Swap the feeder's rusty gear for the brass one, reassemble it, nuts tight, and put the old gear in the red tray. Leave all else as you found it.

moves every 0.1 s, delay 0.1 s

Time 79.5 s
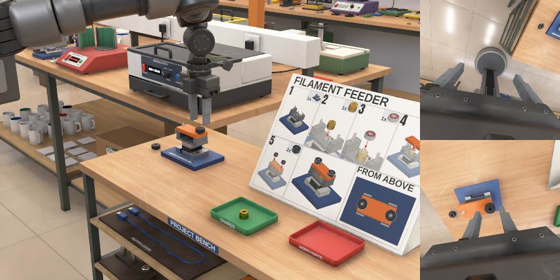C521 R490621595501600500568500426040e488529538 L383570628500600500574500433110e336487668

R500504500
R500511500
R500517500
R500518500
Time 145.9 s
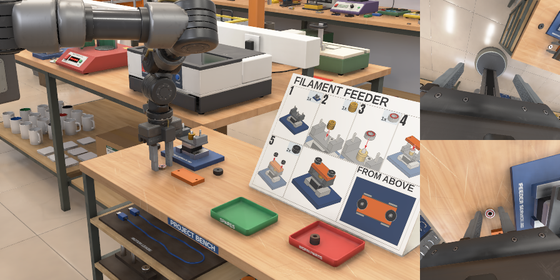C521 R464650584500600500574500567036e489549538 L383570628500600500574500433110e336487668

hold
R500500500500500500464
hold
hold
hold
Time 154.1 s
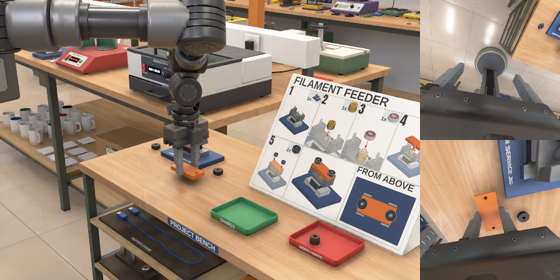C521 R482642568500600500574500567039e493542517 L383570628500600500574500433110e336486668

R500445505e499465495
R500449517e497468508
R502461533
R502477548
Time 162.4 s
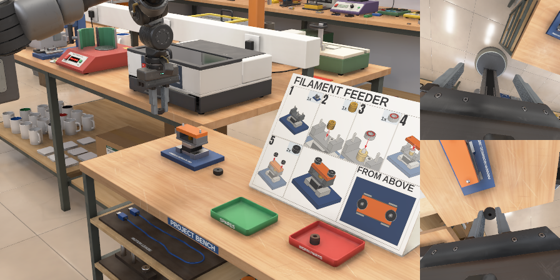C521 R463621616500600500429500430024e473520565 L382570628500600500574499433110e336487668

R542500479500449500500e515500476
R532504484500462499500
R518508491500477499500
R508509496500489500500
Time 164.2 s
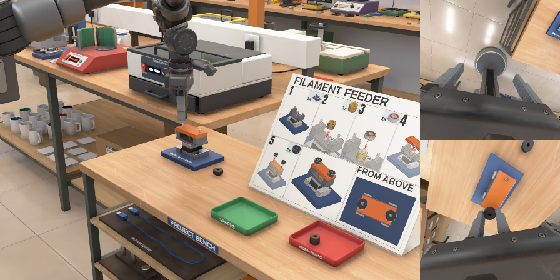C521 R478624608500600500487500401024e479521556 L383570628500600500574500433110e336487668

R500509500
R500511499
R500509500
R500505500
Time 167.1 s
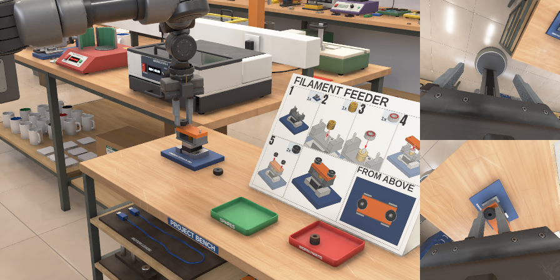C521 R478628608500600500596500529024e483535553 L383570628500600500574500433110e336486668

R499502501501569500500e500501500
R499502501501566500500
R499502501500545500500
R500502501500521500500
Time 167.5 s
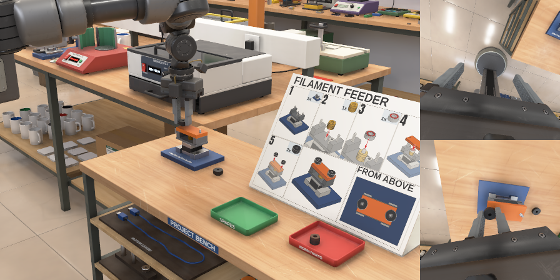C521 R478628608500600500584500445024e483535553 L383570628500600500574500433110e336486668

hold
hold
hold
R500502501500500500510
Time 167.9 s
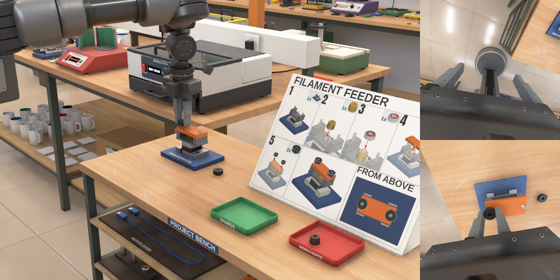C521 R478628608500600500572500431024e484536552 L383570628500600500574500433110e336486668

hold
hold
hold
R500499500500487500500
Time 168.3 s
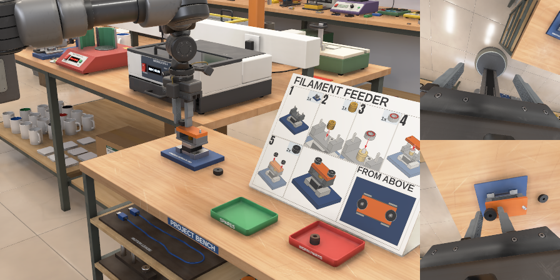C521 R478628608500600500572500431034e484537553 L383570628500600500574500433110e336486668

R499499500500463500500e499490501
R499499500500443500500
R500500499500433500500e497485503
R500499500500432500500
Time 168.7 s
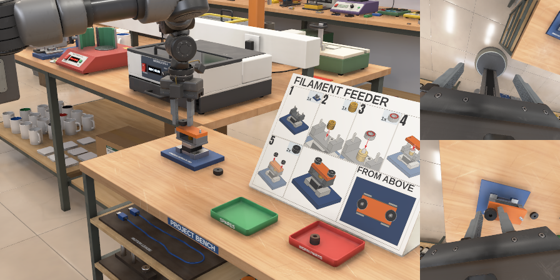C521 R478628608500600500596500474034e483534553 L383570628500600500574500433110e336486668

R500500500500431500500e496485504
R500499500500432500500
R500500500500431500500
R500499500500431500500e498492501
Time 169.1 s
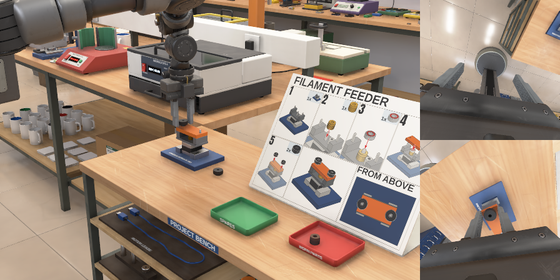C521 R478628608500600500574500567034e481528555 L383570628500600500574500433110e336486668

R500500500500432500500e500500500
R500499499500432500500
R500500499500432500500e500500500
R500499500500431500500
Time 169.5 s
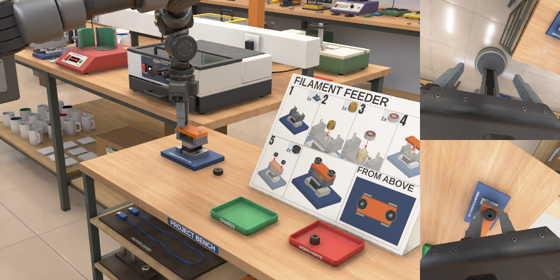C521 R478628608500600500506500600034e481527555 L383570628500600500574500433110e336486668

R499500500500432500500e500501500
R499500500500431500500e500501500
R500500499500431500500e501505500
R500500500500431500500
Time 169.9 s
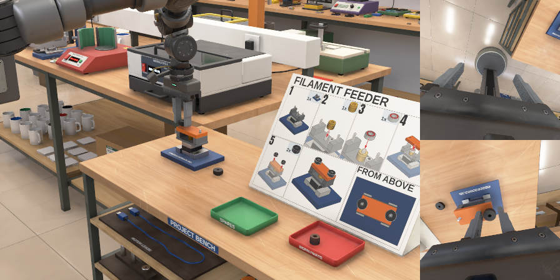C521 R478628608500600500426500567034e481527555 L383570628500600500574500433110e336487667

R500500500500431500500e500500500
R500500500500432500500e500501500
R500500500500432500500e501502499
R500499500500431500500e501501499
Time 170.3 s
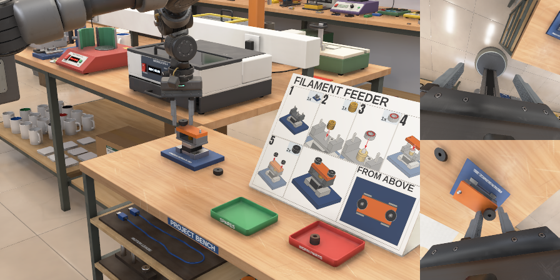C521 R478628608500600500403500474034e481527555 L383570628500600500574500433110e336487667

R500500500500431500500
R500500500500432500500e500500500
R500499500500432500500
R500500500500445500500
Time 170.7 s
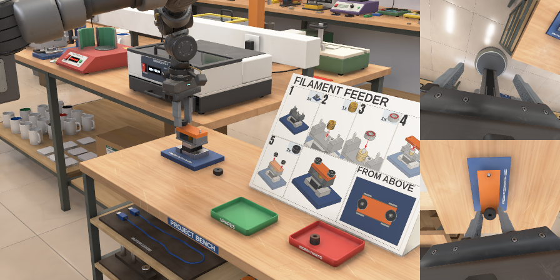C521 R478628608500600500450500413034e481526555 L383570628500600500574500433110e336486668

R500499500500468500500
hold
hold
hold
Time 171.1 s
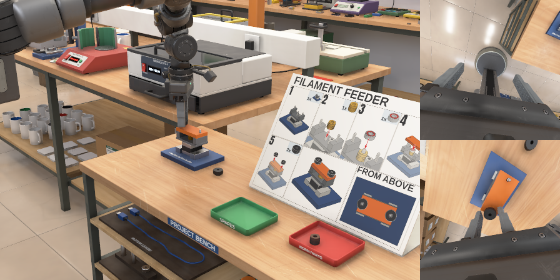C521 R478628608500600500487500401034e480525556 L383570628500600500574500433110e336486668

R500500500
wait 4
R501500500500500500466
hold
hold
hold
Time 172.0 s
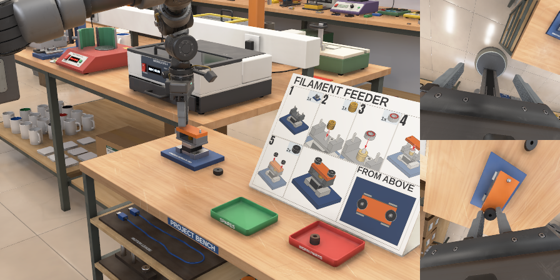C521 R478628608500600500487500401024e480525556 L383570628500600500574500433110e336486668

R499500500
hold
R499500500500513500500
R499500500500537500500
R499500500500558500500
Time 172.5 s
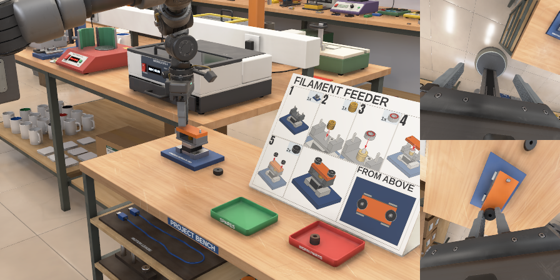C521 R478628608500600500483500401023e480525556 L383570628500600500574500433110e336486668

R499500500500567500500
R500500500500569500500
R500500500500569500500
R500500500500569500500
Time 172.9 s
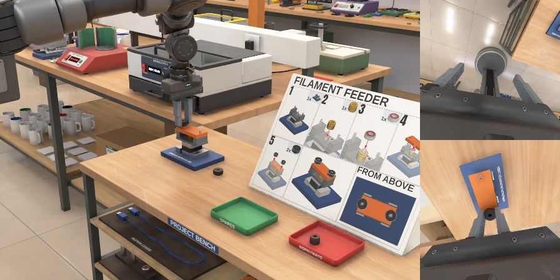C521 R478628608500600500418500443023e482530554 L383570628500600500574500433110e336486668

R500500500500568500500
R500500500500568500500e501506499
R500501500500569500500
R500501500500569500500e500498500
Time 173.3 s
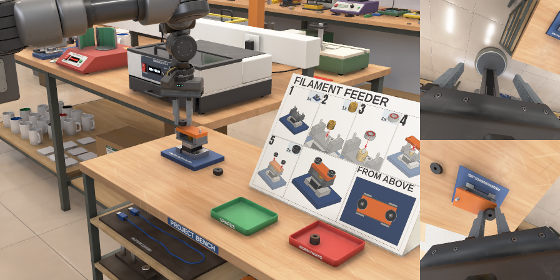C521 R478628608500600500404500528023e483535552 L383570628500600500574500433110e336486668

R500501500500569500500
R500501500500568500500e499495501
R500501500500569500500
R500501500500569500500e499496501
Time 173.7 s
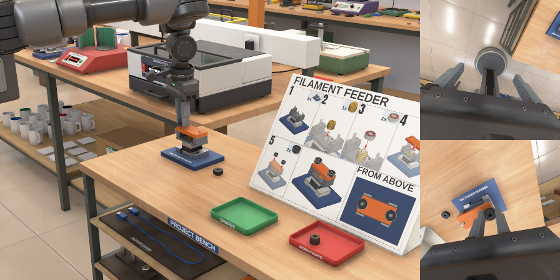C521 R478628608500600500461500592023e484535552 L383570628500600500574500433110e336486668

R500501500500569500500
R500501500500569500500e500499500
R500501500500568500500e500501500
R500501500500568500500e500499500
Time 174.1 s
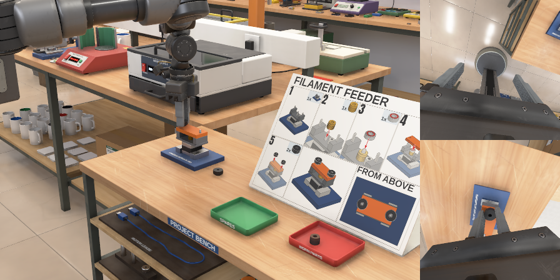C521 R478628608500600500548500588023e484535552 L383570628500600500574500433110e336487668

R500501500500569500500e500501500
R500501500500569500500e500499500
R500501500500569500500e500499500
R500501500500569500500e500499500
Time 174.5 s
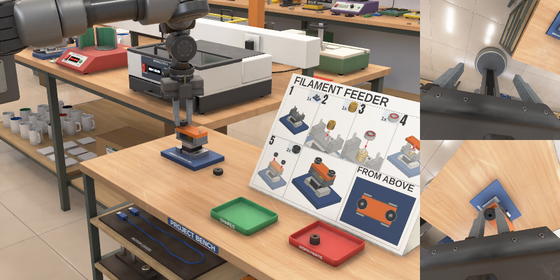C521 R478628608500600500598500518023e483535553 L383570628500600500574500433110e336487668

R500501500500568500500e501502499
R500501500500555500500
R500501500500532500500
hold
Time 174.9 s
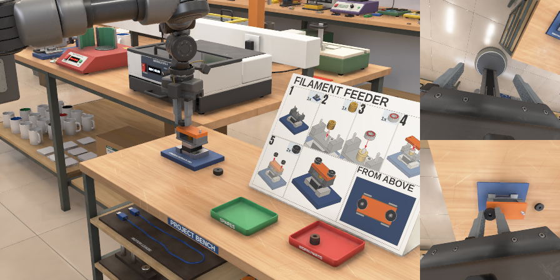C521 R478628608500600500579500438023e484535552 L383570628500600500574500433110e336486668

hold
hold
R500501500500500500511
hold
hold
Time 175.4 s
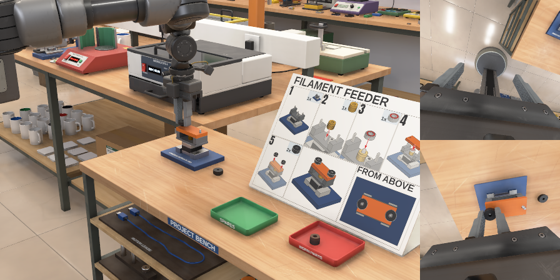C521 R478628608500600500572500430027e484536552 L383570628500600500574500433110e336486668

R500500500
R499499500500486500500
R499499500500463500500e497490504
R500499500500442500500
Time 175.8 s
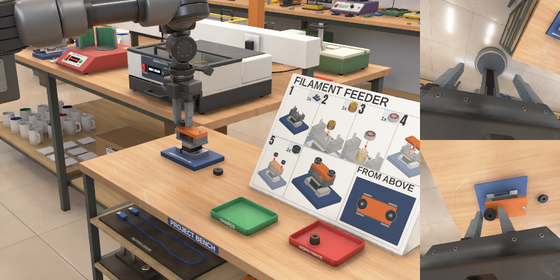C521 R478628608500600500574500433034e484536552 L383570628500600500574500433110e336486668

R500500500500433500500
R500500500500432500500
R500500500500431500500e495486506
R500499500500431500500
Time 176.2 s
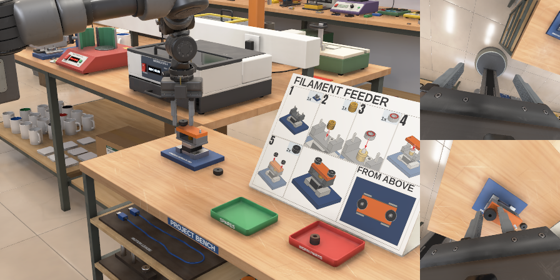C521 R478628608500600500600500506034e483532554 L383570628500600500574500433110e336486668

R500499499500431500500
R499499499500431500500e498494502
R500500500500432500500e499498501
R500500500500432500500e499501502
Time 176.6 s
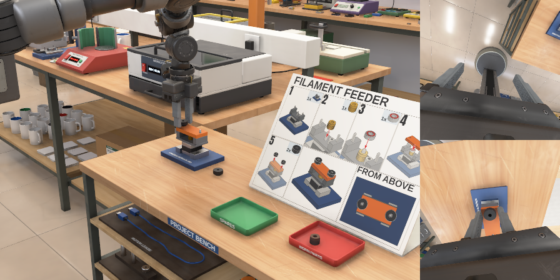C521 R478628608500600500557500582034e481527555 L383570628500600500574500433110e336486668

R500500500500431500500e500501500
R500500500500432500500
R500500500500432500500e501502499
R500500500500431500500
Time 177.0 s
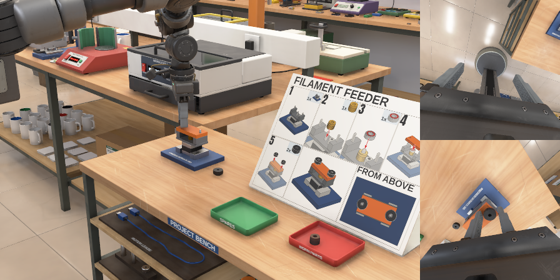C521 R478628608500600500462500593034e481527556 L383570628500600500574500433110e336486667

R500500499500431500500e501502499
R500500500500431500500e500500500
R500500500500431500500e501502499
R500500500500431500500e501500498
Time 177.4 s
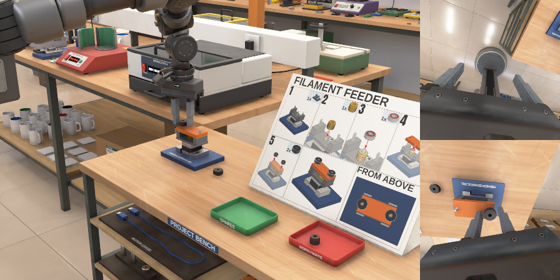C521 R478628608500600500408500539034e481527555 L383570628500600500574500433110e336487668

R500499500500431500500
R499500500500431501500e501500498
R499499500500432501500
R500500499500431500500e501503499
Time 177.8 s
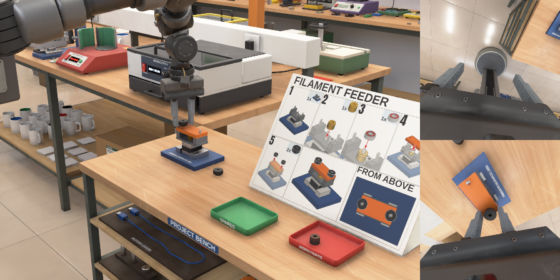C521 R478628608500600500412500453034e481526556 L383570628500600500574500433110e336487667

R501500500500431500500
R500500500500445500500
R500500500500468500500
hold
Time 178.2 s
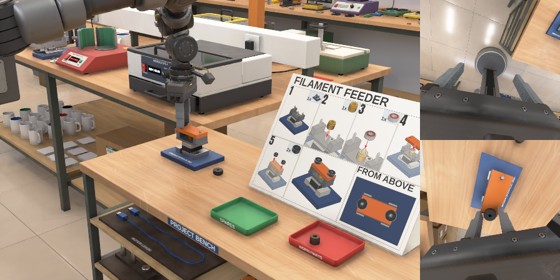C521 R478628608500600500477500403034e480526556 L383570628500600500574500433110e336487667

hold
hold
R500499500500501500466
hold
R500500500500500500500
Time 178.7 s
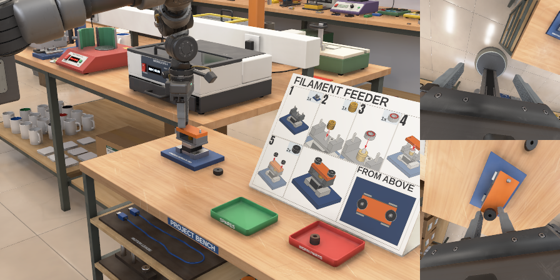C521 R478628608500600500487500401034e480525556 L383570628500600500574500433110e336487667

R500500500
hold
hold
R500500500500513500500
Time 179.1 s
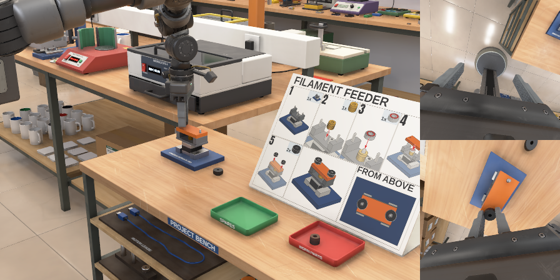C521 R478628608500600500487500401024e480525556 L383570628500600500574500433110e336487667

R500500500500537500500
R500500500500558500500
R500500500500567500500
R500500500500569500500
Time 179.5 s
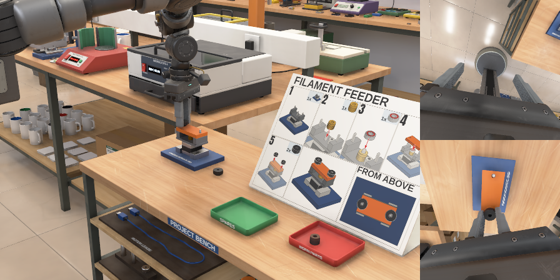C521 R478628608500600500441500419024e481528555 L383570628500600500574500433110e336487667

R500500500500569500500
R500500500500568500500
R500500500500568500500
R500500500500569500500e501506499
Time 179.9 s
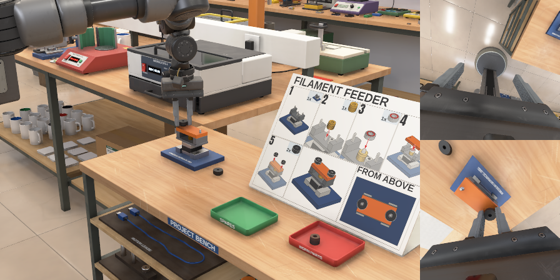C521 R478628608500600500400500495024e483533553 L383570628500600500574500433110e336487667

R500500500500569500500e501502499
R500500500500569500500e500498500
R500500500500569500500e500501500
R500500500500569500500e500499500
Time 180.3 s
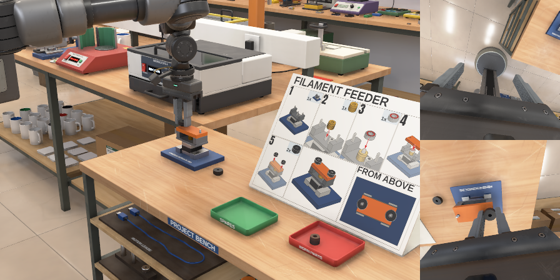C521 R478628608500600500433500575024e484535553 L383570628500600500574500433110e336486668

R500500500500569500500e500501500
R500500500500568500500e500499500
R500500500500569500500e499499501
R500500500500568500500
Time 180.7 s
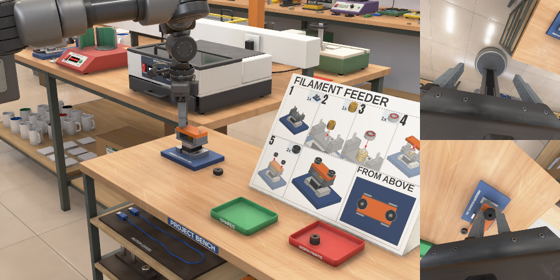C521 R478628608500600500516500599024e484535552 L383570628500600500574500433110e336487668

R500500500500569500500e500501500
R500500500500569500500e500500500
R500500500500568500500e498497503
R500500500500569500500e500500500
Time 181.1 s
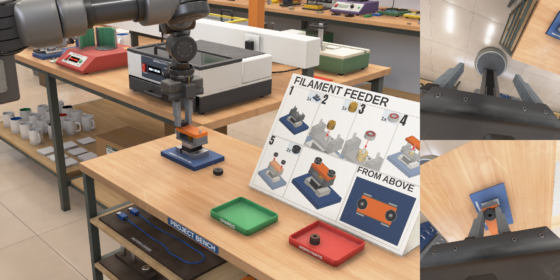C521 R478628608500600500592500540024e483535552 L383570628500600500574500433110e336487667

R500501500500569500500e500498500
R500501500500569500500
R500501500500569500500e500502500
R500501500500555500500
